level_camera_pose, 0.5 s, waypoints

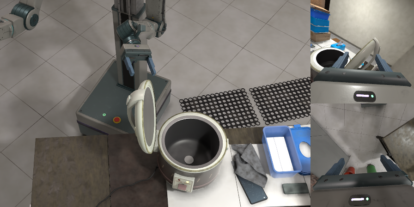R -685 1330 1064, 0 100 0, 90 0 -43, 110. L -25 1210 1019, 31 10 -95, -88 -36 -33, 82. Camera 1662, 2 81 59, 100 -2 0
R329833516500600500590500457110 L494802505531510405412464467082

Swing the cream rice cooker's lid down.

L505804493535509407413465465082
